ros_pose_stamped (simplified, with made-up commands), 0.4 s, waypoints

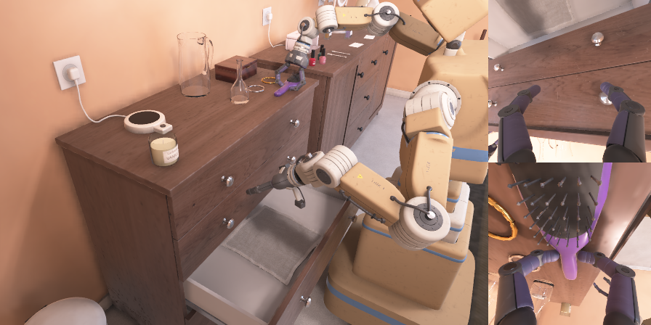R 588 1 519, 13 39 -91, -99 6 -12, 26, tips 0 -23 131, 0 19 131. L 421 440 402, 72 -25 -64, 33 94 0, 98, tips 0 59 146, 0 -56 146. Camera 28 1172 1020, 45 -70 -55, -84 -54 1
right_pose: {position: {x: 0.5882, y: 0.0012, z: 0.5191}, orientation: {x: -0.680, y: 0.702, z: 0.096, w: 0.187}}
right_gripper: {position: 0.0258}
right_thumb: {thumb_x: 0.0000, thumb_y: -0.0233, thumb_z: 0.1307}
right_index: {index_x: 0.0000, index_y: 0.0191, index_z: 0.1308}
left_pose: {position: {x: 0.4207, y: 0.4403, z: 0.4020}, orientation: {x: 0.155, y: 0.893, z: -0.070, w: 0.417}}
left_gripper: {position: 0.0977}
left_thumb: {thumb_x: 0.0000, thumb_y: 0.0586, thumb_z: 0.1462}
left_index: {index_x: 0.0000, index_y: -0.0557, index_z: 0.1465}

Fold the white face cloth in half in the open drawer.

right_pose: {position: {x: 0.5883, y: 0.0016, z: 0.5193}, orientation: {x: -0.680, y: 0.702, z: 0.097, w: 0.187}}
right_gripper: {position: 0.0425}
right_thumb: {thumb_x: 0.0000, thumb_y: -0.0303, thumb_z: 0.1307}
right_index: {index_x: 0.0000, index_y: 0.0291, index_z: 0.1305}
left_gripper: {position: 0.0708}
left_thumb: {thumb_x: 0.0000, thumb_y: 0.0474, thumb_z: 0.1463}
left_index: {index_x: 0.0000, index_y: -0.0369, index_z: 0.1467}
